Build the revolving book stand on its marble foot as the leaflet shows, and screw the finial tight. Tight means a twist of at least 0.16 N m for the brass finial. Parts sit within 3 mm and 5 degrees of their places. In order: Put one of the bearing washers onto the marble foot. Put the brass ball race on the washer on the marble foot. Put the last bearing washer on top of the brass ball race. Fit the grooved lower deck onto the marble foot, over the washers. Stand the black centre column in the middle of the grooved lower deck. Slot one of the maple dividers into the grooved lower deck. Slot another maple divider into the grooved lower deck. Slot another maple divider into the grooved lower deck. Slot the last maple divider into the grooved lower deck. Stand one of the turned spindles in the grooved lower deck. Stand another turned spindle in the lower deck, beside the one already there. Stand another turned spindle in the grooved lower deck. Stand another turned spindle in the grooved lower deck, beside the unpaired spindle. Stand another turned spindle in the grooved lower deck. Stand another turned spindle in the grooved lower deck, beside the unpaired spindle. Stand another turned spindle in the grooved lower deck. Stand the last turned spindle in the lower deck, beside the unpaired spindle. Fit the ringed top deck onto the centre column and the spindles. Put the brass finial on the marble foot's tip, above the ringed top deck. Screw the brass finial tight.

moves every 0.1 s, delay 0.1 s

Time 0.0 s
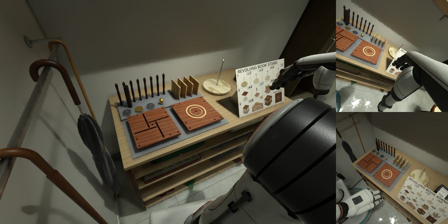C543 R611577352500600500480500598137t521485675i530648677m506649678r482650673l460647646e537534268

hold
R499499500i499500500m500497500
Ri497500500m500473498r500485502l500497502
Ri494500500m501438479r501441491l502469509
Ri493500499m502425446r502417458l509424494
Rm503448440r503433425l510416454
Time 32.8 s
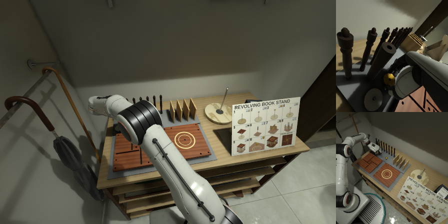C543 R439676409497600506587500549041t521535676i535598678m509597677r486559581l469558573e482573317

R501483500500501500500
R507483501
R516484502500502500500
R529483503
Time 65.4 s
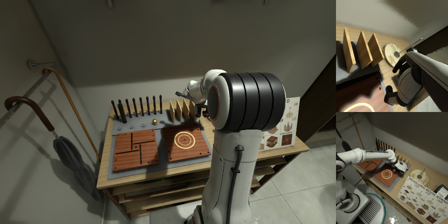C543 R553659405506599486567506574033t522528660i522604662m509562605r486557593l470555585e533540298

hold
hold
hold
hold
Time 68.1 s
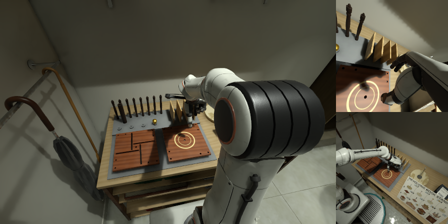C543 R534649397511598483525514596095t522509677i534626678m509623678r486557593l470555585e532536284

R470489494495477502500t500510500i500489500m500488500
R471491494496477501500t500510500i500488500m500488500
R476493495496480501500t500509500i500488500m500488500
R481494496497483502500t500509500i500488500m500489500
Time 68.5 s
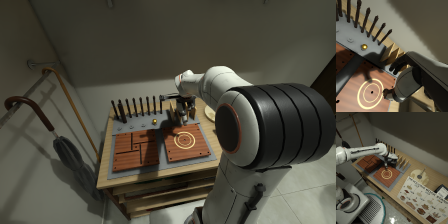C543 R522645395517597482491520598065t522523677i534610678m509607678r486557593l470555585e532535281

R487496497498487502500t500509500i500494500m500495500
R492497498498492501500t500508500i500495500m500497500
R497498499499496501500t500503500i500496500
Rt500499500i500499500
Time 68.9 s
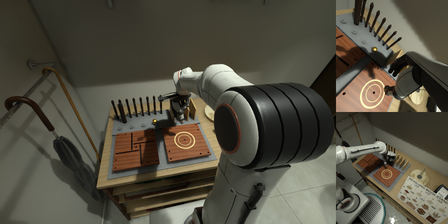C543 R517643394520596482474523594045t522533677i534600678m509599678r486557593l470555585e531535281

Rt500503499i500497499m500497499r500500499l500501498
Rt500502500i500499500m500499500r500500501l500501500
Rt500503500i500498500m500499500r499500500l500500499
Rt500505500i500497500m500498500r500501497l500500498 B496494500
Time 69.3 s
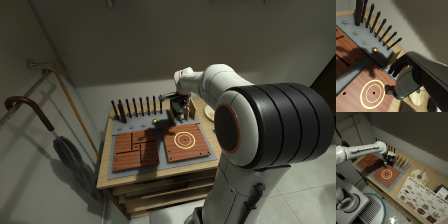C543 R517643394519597482474522594041t522535676i534598678m509597678r486557594l470556584e531535281

Rt500499500i500501500m500501500r500500501l500500501 B489484500
Rr500500501l500500501 B481473500
Ri500502500r500500502 B474464499
Rt500499500l501500500 B469456499
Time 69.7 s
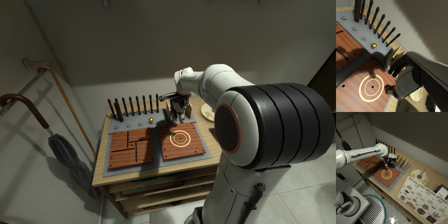C543 R517643394520596482474523594042t522535676i534598678m509598678r486557594l469556585e530535281

B466451500
B465450500
B466451500
B469456499
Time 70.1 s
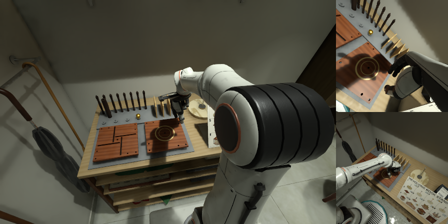C543 R517643394519597482474523594042t522535676i534598678m509598678r486557594l470556585e528535282

B473462499
B479471500
B487481500
B494492500
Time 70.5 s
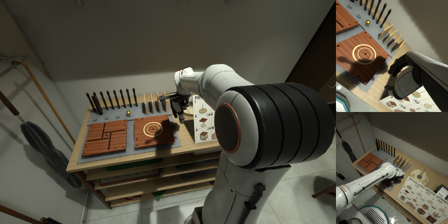C542 R516643394519597482474522594042t522535676i534598678m509598678r486557594l470556585e530535282

hold
hold
hold
hold
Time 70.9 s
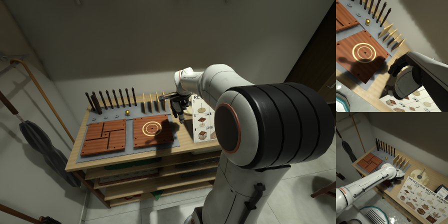C543 R517643394519597482474522594042t522535676i534598678m509598678r486557594l470556585e532535281

R496500498500495498500
R491501496499489497500
R484503494498483495500
R480504492497478493500
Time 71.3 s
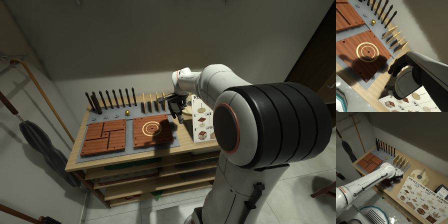C543 R514644393525596484464524590042t522535676i534598678m509598678r486557594l470556585e531535281

R476504490497475493500
R475504490498474493500
R473505489498474494500
R473505488498475494500
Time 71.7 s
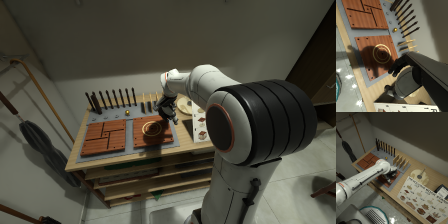C543 R504646390541591494436533569043t522535676i534598678m509598678r486557594l470556585e529536283

R472505488498475494500
R471506487498474494500
R472506487498475494500
R472506486498474495500
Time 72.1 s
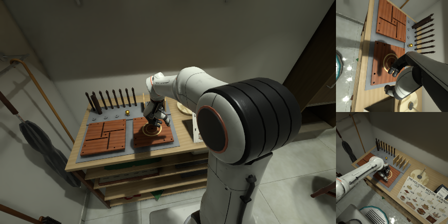C543 R492648385550586509419543539043t522535676i534598678m509598678r486557594l470556585e526536284

R471505486499474495500
R471506486499474495500
R472506486499474495500
R472506487498475496500
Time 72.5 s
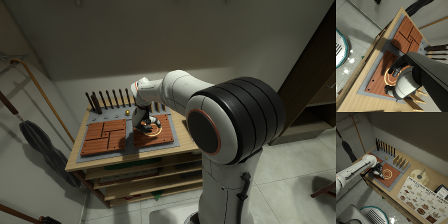C543 R479651381550582529414551504043t522535676i534598678m509598678r486557594l470556585e523537285

R471506486498474496500
R471506486499473496500
R471506486500474496500
R470507486499474496500
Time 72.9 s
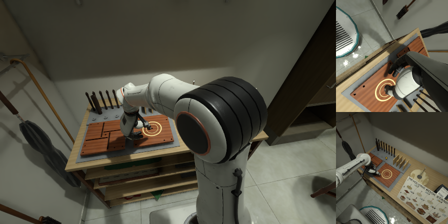C543 R466653376541578547424557470043t522535676i534598678m509598678r486557594l470556585e519538286

R470507487499474496500
R468508487499474496500
R466508486500474497500
R464508485500474497500
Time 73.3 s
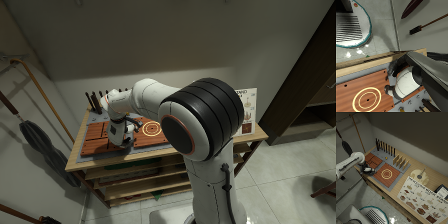C543 R450657371525576560446562443043t522535676i534598678m509598678r486557594l470556585e513539288

R462509484499473497500
R460510484499474497500
R457511484499474498500
R456510485500474498500
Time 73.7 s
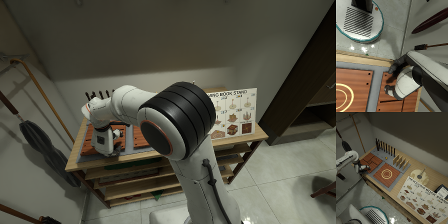C543 R431661364503576565476564427043t522535676i534598678m509598678r486557594l470556585e505542290

R461509487500477498500
R468507488499481499500
R477505492499485500500
R486503495500490500500
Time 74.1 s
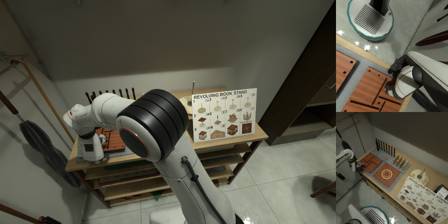C543 R414665358484576563503564423043t522535676i534598678m509598678r486557594l470556585e495547292

R493501497500495500500
hold
R501499500500500501500
hold
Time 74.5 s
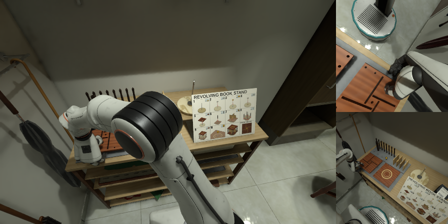C543 R411666357480576561509564423043t522535676i534598678m509598678r486557594l470556585e493549292

hold
hold
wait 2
R500506503498499499500
R499514507497499499500
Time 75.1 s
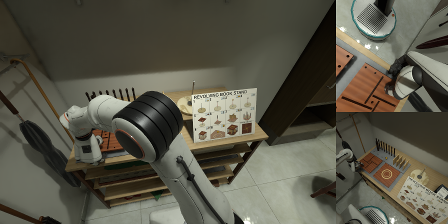C543 R411666357480577561509564423043t522535676i534598678m509598678r486557594l470556585e493549292

R499519509496499499500
R499517507496499499500
R499513505498500499500
R500510502
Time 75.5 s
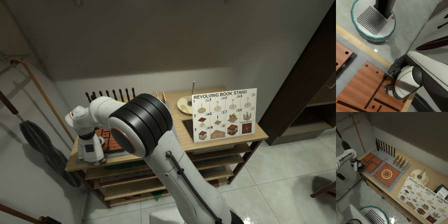C543 R410674361481580556511559420043t522535676i534598678m509598678r486557594l470556585e488554297

R501507499500500500500
R501505499
hold
Rt500501500
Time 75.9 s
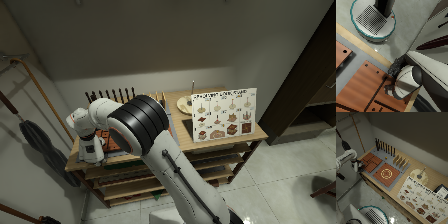C543 R410677361482580556511559420043t522533676i533597678m509598678r486557594l470556585e486555299

R501502500t500502500
hold
Ri500502501
R501499502t499503500
R501497504i501503501
R499497509
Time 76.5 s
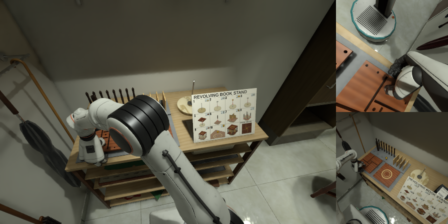C543 R410677361482580556511559420042t521535677i533598678m509598678r486557594l470556585e486555299

R498498513501500501500t500501500
R500499511506501503500i500499499
R501498506512501505500t500499500
R501496500515501503500
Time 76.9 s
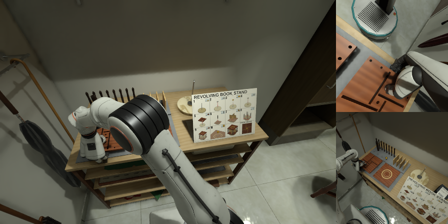C543 R409676366480577561509564423041t521536677i534599678m509598678r486557594l470556585e487556300

R500495497516501501500
R499495496516501499500t501499500i499499500
R499495496515500498500
R499495497515500498500
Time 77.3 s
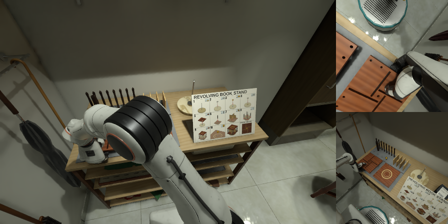C543 R409674367481561577507579440043t521535677i534599678m509598678r486557594l470556585e488552293

R499495499515501498500t500503500i500501500m500501500
R499494499514501500500t500505500
R500494498513500501500
R501494497513500502500t500504500i500500501
